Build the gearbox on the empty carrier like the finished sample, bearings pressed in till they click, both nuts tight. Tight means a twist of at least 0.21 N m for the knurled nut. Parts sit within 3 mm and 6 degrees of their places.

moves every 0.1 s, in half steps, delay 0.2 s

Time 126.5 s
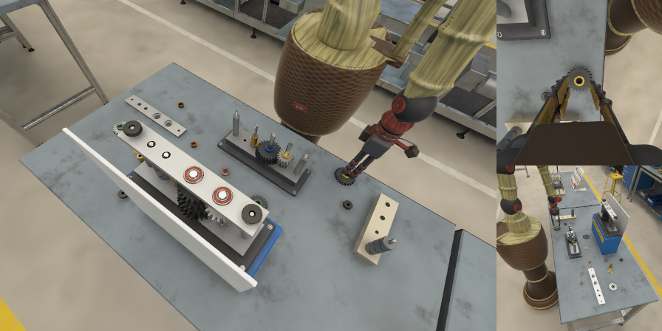C559 R603654341500600500558500582043e598485372

R503546500
R503532500
R500516503
hold
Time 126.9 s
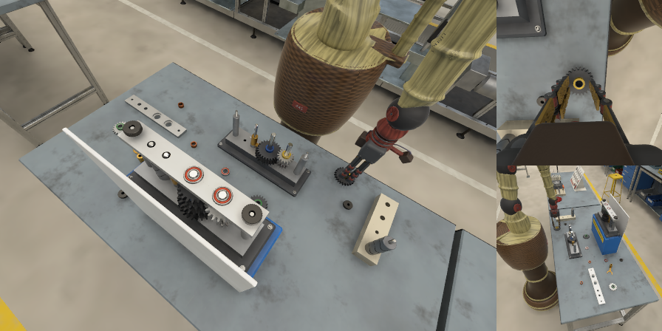C559 R604661341500600501558500582043e599491367

R499496504
R499496504499500499460
R500498503499500499460
R500498503500500500460
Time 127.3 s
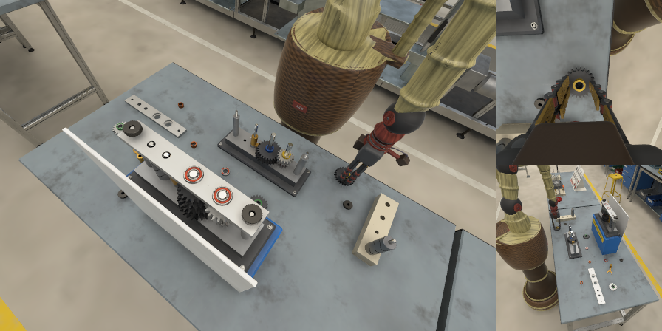C559 R604664341500600500558500582043e599493366

R500496503
R499496501500500500462
hold
hold
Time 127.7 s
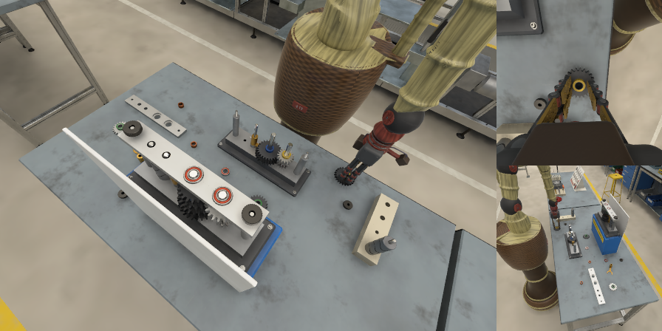C559 R604664341500600500558500582030e599493365

hold
hold
hold
hold
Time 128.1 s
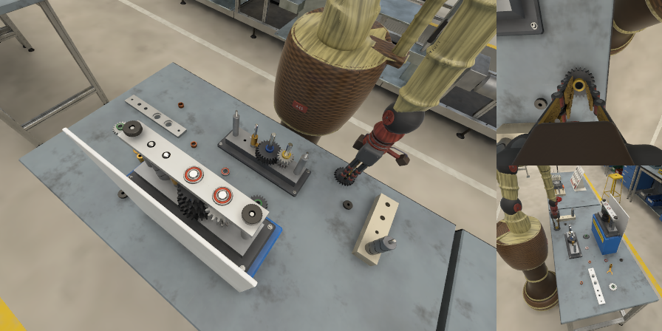C559 R604664341500600500558500582025e599493365

hold
R499496504
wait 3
R499470504
R490444508
R469424513
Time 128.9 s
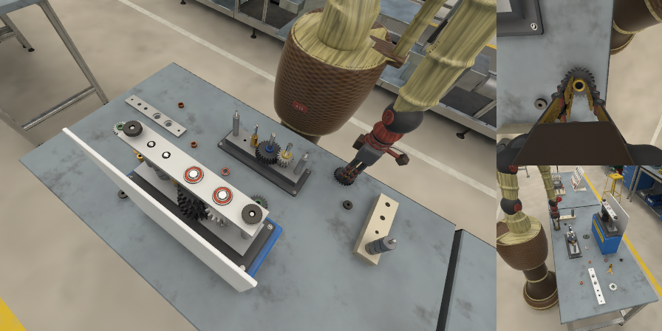C559 R603664341500600500558500582025e599493366

R445420523
R426424528
R415434531
R410444534
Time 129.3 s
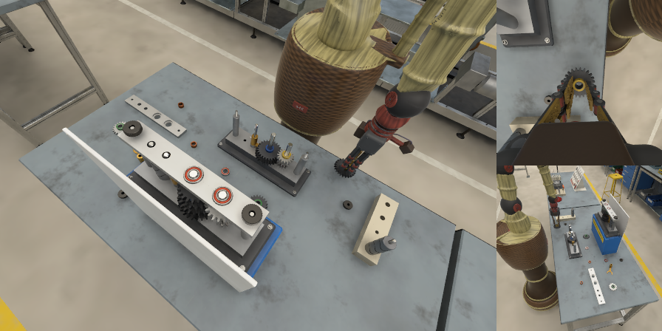C559 R597650344501600500558500582025e593481375

R410448534
R408450536
R407450537
R407452537
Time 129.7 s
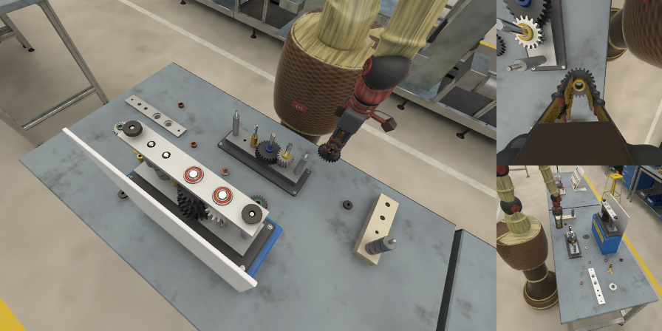C559 R579639350501600500558500582025e582471387

R406452536
R406452536
R406452536
R407458537
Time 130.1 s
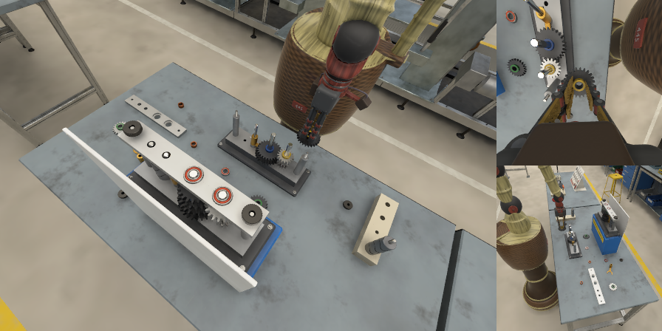C559 R559629357501600499558500582025e573465399

R411462533
R429478528
R450490520
R475498510
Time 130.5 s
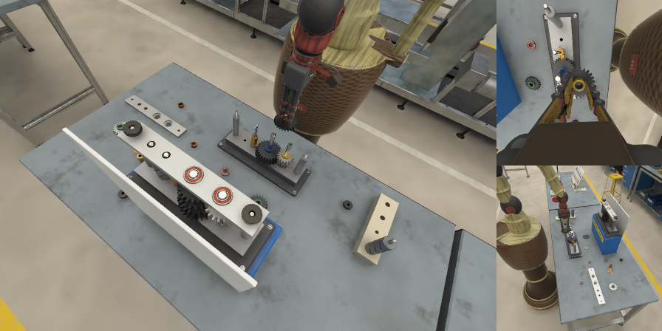C559 R540621364501600499558500582025e568461408

hold
hold
hold
hold
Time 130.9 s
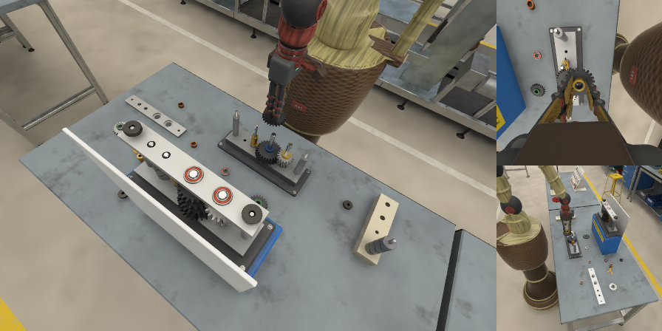C559 R533620366500600500558500582025e565461409

hold
R498498479500496500500
R498502458500492500500
R499504445500490500500
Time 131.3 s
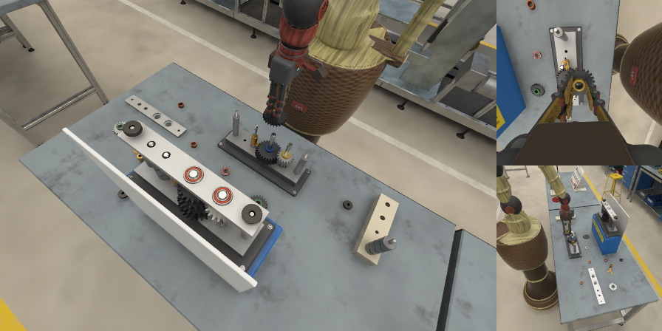C559 R534620366500600500558500582025e566461409

R500506449497490500500
R500508467497492500500
R499510489
R500510503
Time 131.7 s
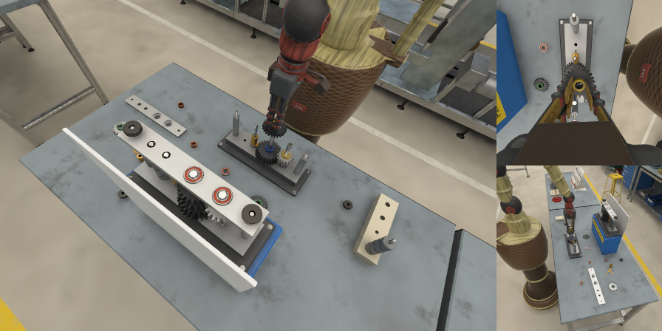C559 R533622356500600501552499585025e564463402

R499508504
R499508504
R500508503
R500504503
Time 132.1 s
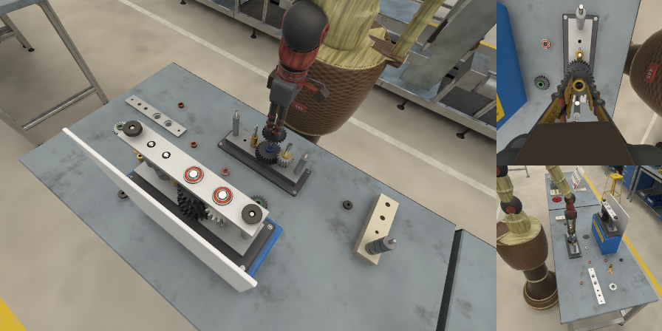C559 R533625354500600500551500586025e562465399

hold
hold
hold
hold
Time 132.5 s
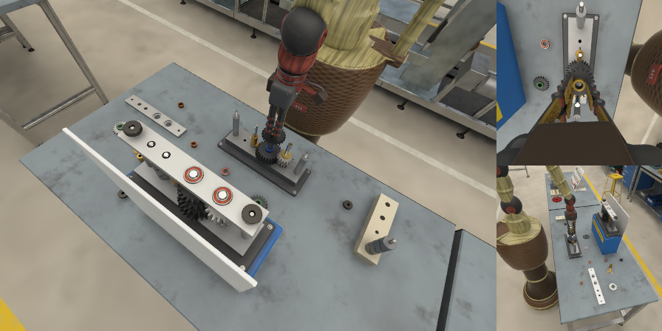C559 R533627354500600500551500586025e561466398

R499518501
R499540501
R499552501
R500548503
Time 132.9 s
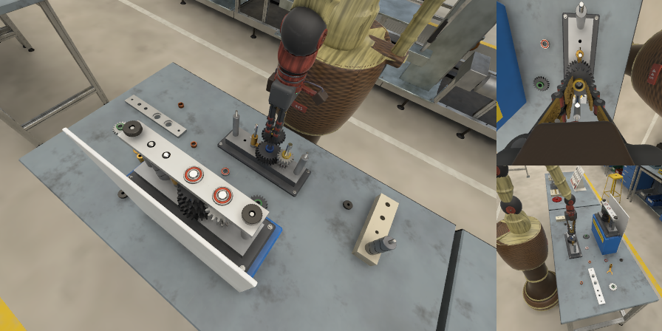C559 R533628354500600500551500586025e561467397

R500534503
R500520506
R500514506
R500512503
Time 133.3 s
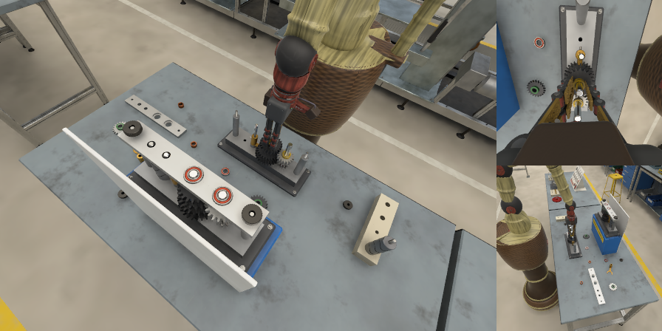C559 R533639354500600500551500586025e556474390

R500506503
hold
hold
R500498503500500500514
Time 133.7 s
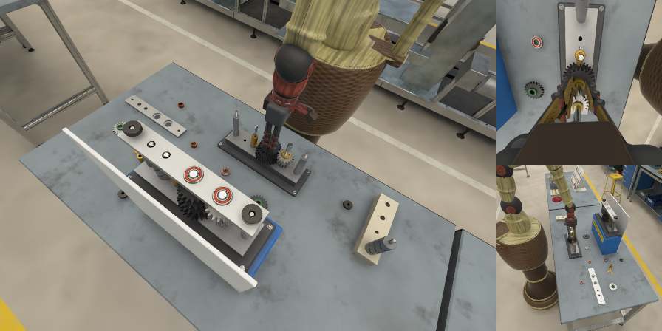C559 R533642354500600500551500586025e555476388

R500498503500500500512
hold
hold
hold
